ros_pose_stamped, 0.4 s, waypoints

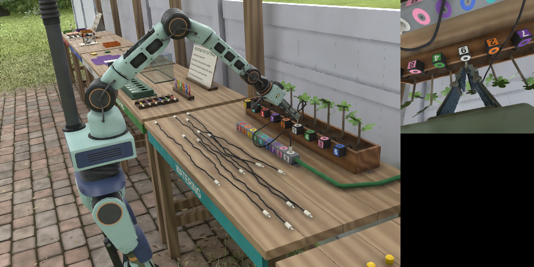R 775 -89 1010, 70 0 -71, 0 100 0, 10. Base. Camera -160 -1485 1595, 32 87 -36, 92 -38 -9
pose: {position: {x: 0.7753, y: -0.0887, z: 1.0097}, orientation: {x: -0.001, y: 0.926, z: 0.000, w: 0.378}}
gripper: {position: 0.0104}
base: {forward: 0.0000, left: 0.0000, turn_left: 0.000}

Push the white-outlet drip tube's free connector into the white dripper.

pose: {position: {x: 0.7755, y: -0.0870, z: 0.9979}, orientation: {x: 0.001, y: 0.924, z: 0.003, w: 0.382}}
gripper: {position: 0.0000}
